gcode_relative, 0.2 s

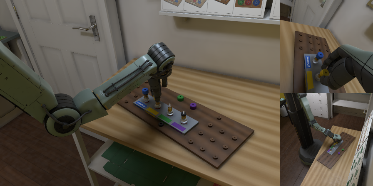R 621 30 891, 0 0 -100, 56 83 0, 19, tips 19 37 149, 31 74 150, 8 75 150, -13 49 71. Base. Camera 142 -632 1473, 43 70 -57, 80 -58 -12

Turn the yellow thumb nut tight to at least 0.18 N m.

G91 G1 X0.0 Y0.0 Z0.0 A0.3 B0.4 C-16.4 S3.9
M100 (ring) 0.0 0.9 -1.9
